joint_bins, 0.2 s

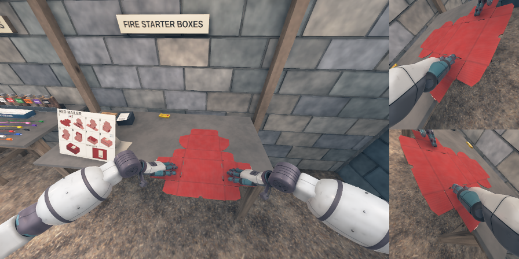R joints 52 62 -54 121 48 -58 20, 554 -226 789, -10 -7 -99, 81 57 -13, 34, tips 73 128 92, 38 178 120, 8 187 128. L joints 36 54 -32 121 46 -66 10, 559 243 790, -10 8 -99, -83 55 13, 33, tips 73 -128 92, 38 -177 119, 10 -186 129. Torso joints 479. Base. Camera 200 9 1454, 78 7 -62, 10 -100 0

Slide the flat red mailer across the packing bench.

133 132 133 130 140 128 120 49 128 128 128 128 128 128 127 127 129 131 131 131 137 133 120 132 54 128 128 128 128 128 128 129 129 129 128 128 128 128
